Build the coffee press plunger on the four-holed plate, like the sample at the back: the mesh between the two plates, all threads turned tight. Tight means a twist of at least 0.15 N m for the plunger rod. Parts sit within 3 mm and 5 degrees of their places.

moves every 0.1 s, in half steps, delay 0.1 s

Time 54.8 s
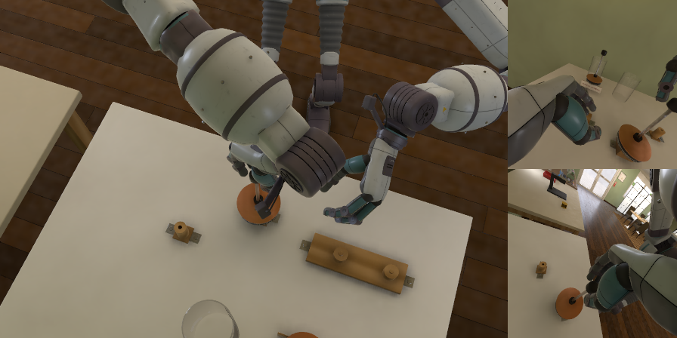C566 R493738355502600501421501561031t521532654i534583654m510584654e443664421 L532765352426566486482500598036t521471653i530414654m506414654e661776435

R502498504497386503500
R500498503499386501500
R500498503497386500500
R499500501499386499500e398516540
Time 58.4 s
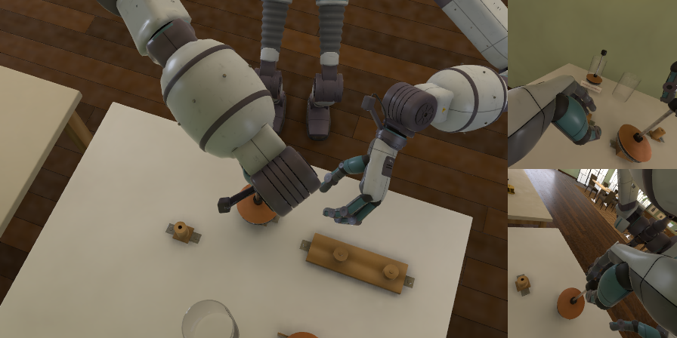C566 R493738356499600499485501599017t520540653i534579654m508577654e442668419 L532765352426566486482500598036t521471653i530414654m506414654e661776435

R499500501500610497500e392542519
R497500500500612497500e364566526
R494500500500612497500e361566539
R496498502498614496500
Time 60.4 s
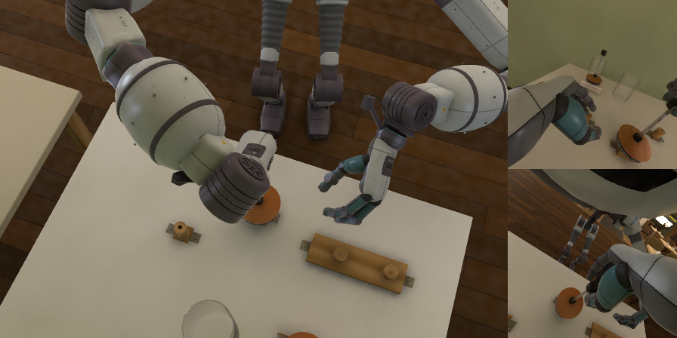C566 R492738356502600499515500599030t520533653i534583654m509584654e430683416 L532765352426566486482500598036t521471653i530414654m506414654e661776435

R503496500499408504500e594394517
R500496503499404504500e574412523
R500498503499394504500e542442522
R500498500500388503500
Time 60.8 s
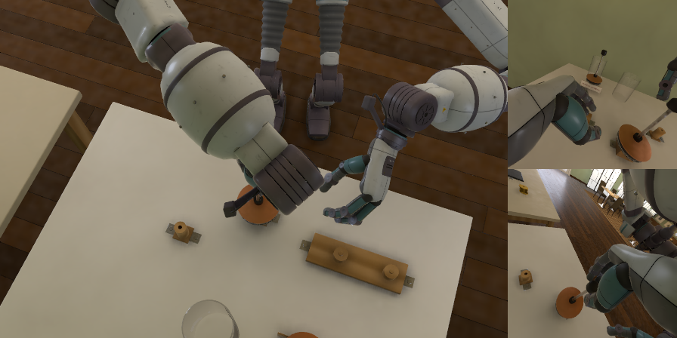C566 R493738356502600500458501591031t521532653i534583654m509584655e443669419 L532765352426566486482500598036t521471653i530414654m506414654e661776435

R500500500499386501500e487468523
R499500501499386501500
R502496504499386501500
R500498503499386501500
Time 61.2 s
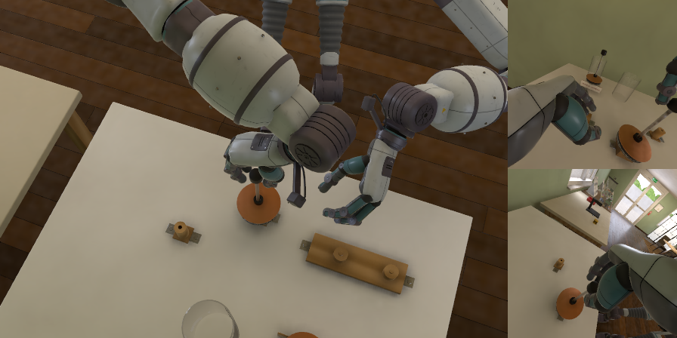C566 R493738355501600501406501533031t521532653i534583654m509584655e441663423 L532765352426566486482500598036t521471653i530414654m506414654e661776435

R499500501497386500500
R499500501499386499500e395522537
R500500503499386499500e376562529
R500502503499388499500e365600522
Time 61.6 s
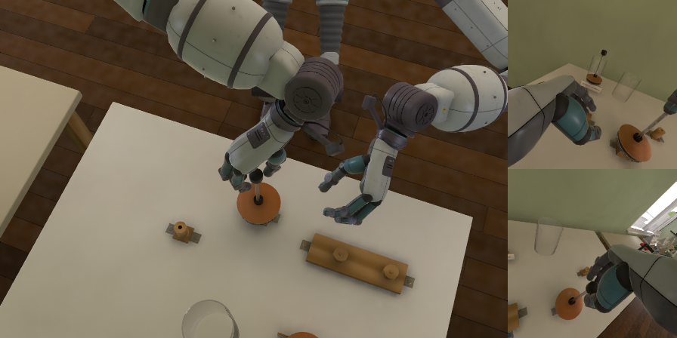C566 R493738356500600501410500456031t521532653i534583654m509584655e424663430 L532765352426566486482500598036t521471653i530414654m506414654e661776435

R497502500500390497500e373610526
R496502499500392497500
R497500500498392496500i499500500m500499500
R499498504498416496500t500504500i499496500m500495500
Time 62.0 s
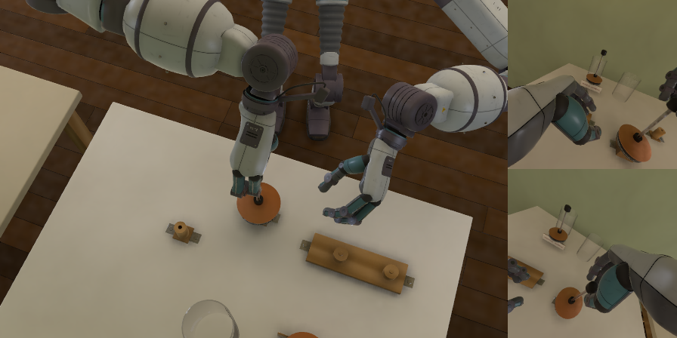C566 R493738356498600501476500403031t521532653i534583654m509584655e396685438 L532765352426566486482500598036t521471653i530414654m506414654e661776435

R499498501498450496500i500495500
R501500499500478497500t500504500m500494500
R501502499t500504500i500495500m500496500
Rt501500500i500499500m500499500
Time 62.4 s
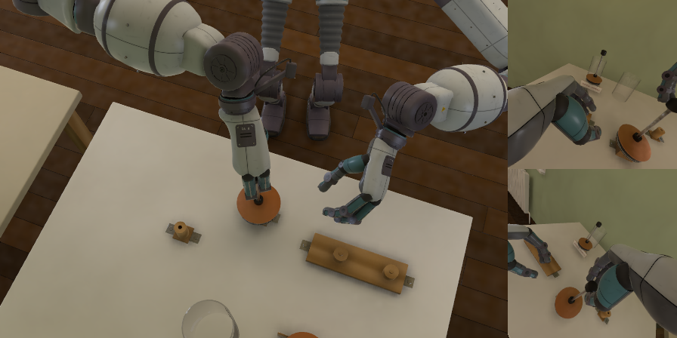C566 R492738356499600500508500400023t521536653i534579655m509579655e391689441 L532764352426566486482500598036t521471653i530414654m506414654e661776435

Rt502513496i499494498m499494497
Rt503525492i498489496m499489495
R500500500499506499500t503527490i498487495m499487494e504490501
R500500500500514500500t502520494i498490497m500490496e510484498
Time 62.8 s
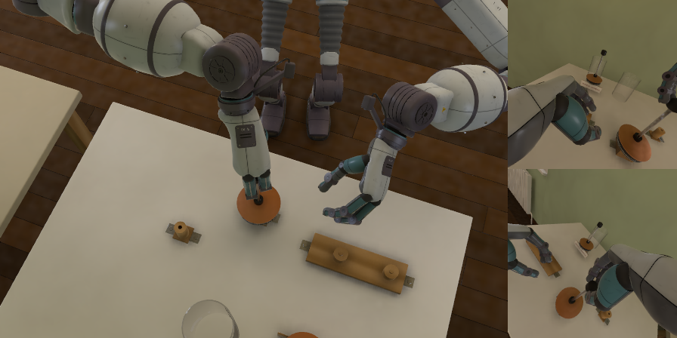C566 R492738356500600500508500400017t521539652i534577654m509576654e391689441 L532765352426566486482500598036t521471653i530414654m506414654e661776435

R501500501500544500500t502518494m500491496e527500473
R503500500500580500500
R504500498499606501500t502521494i498489497m499490496
R504500498500614503500t502523493i498488496m499489496e604448440
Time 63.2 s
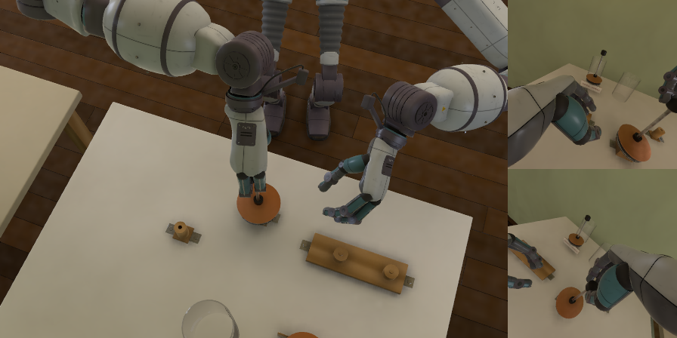C566 R492738356501600500479500402017t521539652i534577654m509576654e395688437 L532764352426566486482500598036t521471653i530414654m506414654e661776435

R504500498502614504500t502525492i498487496m499488495e613448442
R501500499502614504500t502524492m500489495
R500500497502614504500t502522493i498488496m500490496
R500500497502612504500t502521493i498489496e606458466
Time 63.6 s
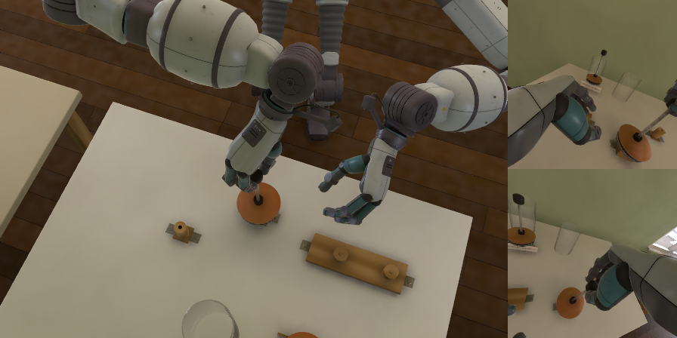C566 R493738356502600500415501447017t521539652i534577654m509576654e415680425 L532764352426566486482500598036t521471653i530414654m506414654e661776435

R501500499502612504500t502520494i498490497m499491496e611426486
R501498499502614504500t502519494e607424497
R499498499500614503500e592446496
R497498497501614501500e570470493
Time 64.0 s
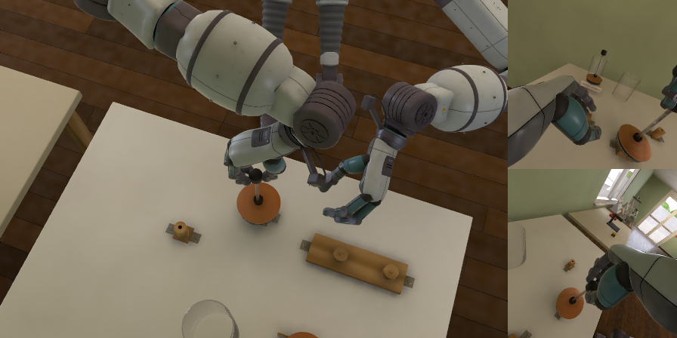C566 R493738356501600499403501524017t521539653i534577654m508576654e435669421 L532764352426566486482500598036t521471653i530414654m506414654e661776435

R497498497501614501500m500491497e543494490
R497498497501614499500
R497498497501614499500t502518495e491514495
R496498499501614499500
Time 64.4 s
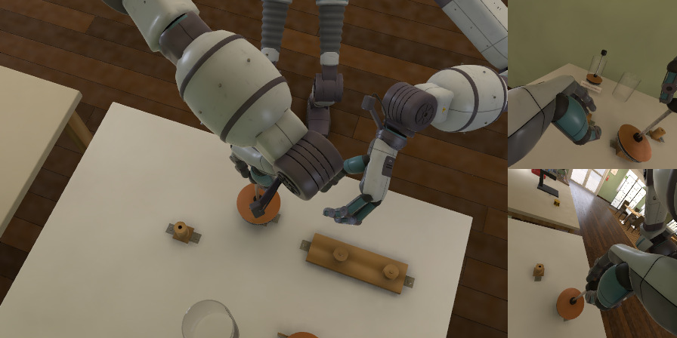C566 R493738356500600499458501591017t521539652i533577654m508576654e443667419 L532765352426566486482500598036t521471653i530414654m506414654e661776435

R497498500500612500500
R497500500501610499500t502517495i499491497m500492497e424520516
R497500500500610497500e388548518
R497500500500612497500t502516495m500493497e364564529
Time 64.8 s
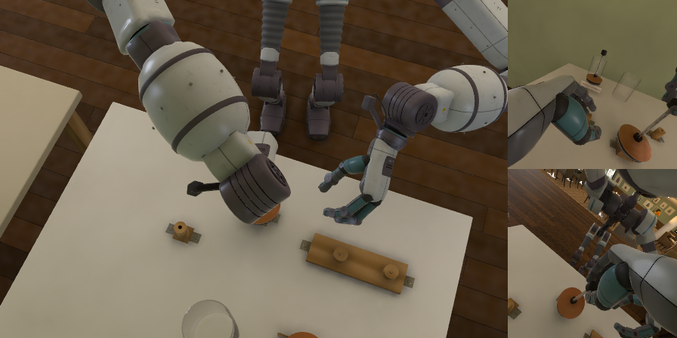C566 R493738356498600499526501597017t521538653i534577654m508576654e436669421 L532765352426566486482500598036t521471653i530414654m506414654e661776435

R496500502498612496500e361562542
R496500502498614496500
R497500503498614496500
R499500501498614496500
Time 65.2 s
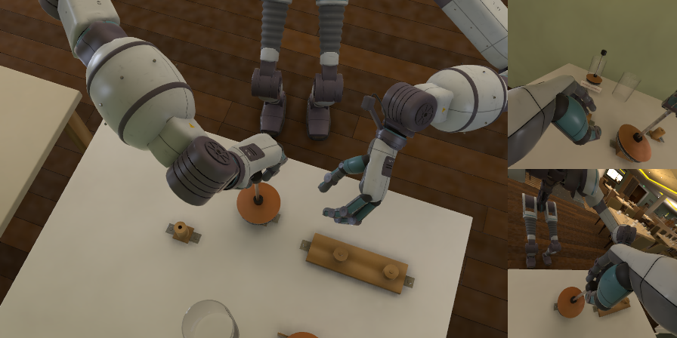C566 R492738356498600500586502550017t521538653i534577654m509576654e411678429 L532765352426566486482500598036t521471653i530414654m506414654e661776435

R499498501498592496500t501508498i499496499m500496499
R499498501498556496500t500501500i500501500m500500501e463480547
R500500500497520497500t500499500m500501500
R501500499497496497500i500501500e487522497
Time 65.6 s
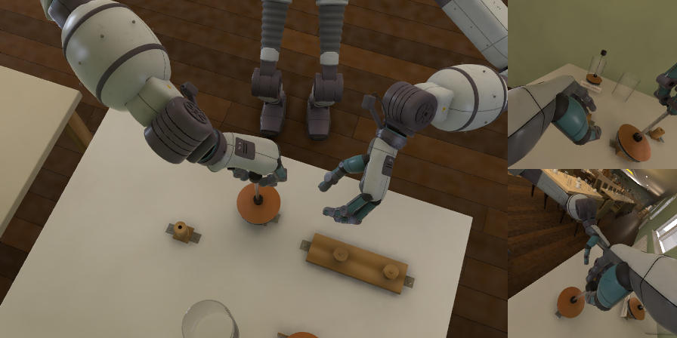C566 R492738356499600501599501490019t520537653i534577654m509577655e400671442 L532764352426566486482500598036t521471653i530414654m506414654e661776435

R500500497499460499500t500499500i500501500m500501499e502546467
R499502499500422500500i500502500m500502500
R500502497501396501500t500496500i500504500m500505500
R503502497503388500500e584540414
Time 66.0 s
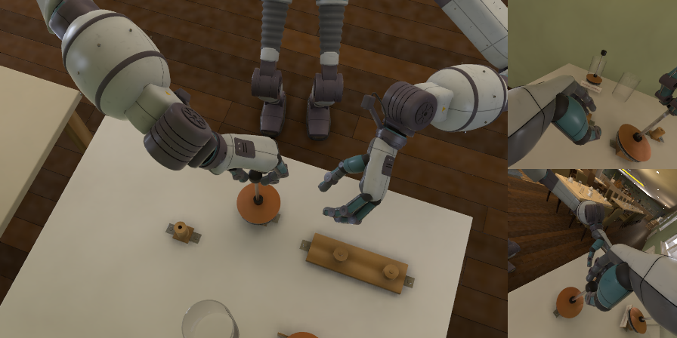C566 R492738356500600499599500515022t520536653i534579654m509579654e401678437 L532764352426566486482500598036t521471653i530414654m506414654e661776435

R504500498501386501500t500498500
R506500500501386501500e605510430
R506500500502386504500
R504500498502386504500t501500500m500501500e598496453
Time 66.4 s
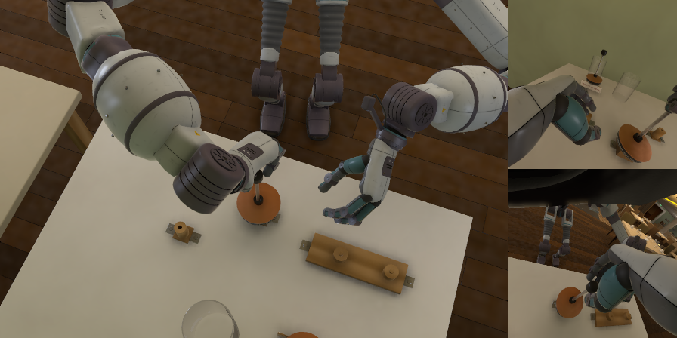C566 R492738356502600499559500581029t520533653i534583655m509583654e417685422 L532765352426566486482500598036t521471653i530414654m506414654e661776435

R504500498502392504500e595458477
R503498500502402504500t501499500i499501500e598410504
R503496503499408504500e590398519
R502496504499402504500e569418521
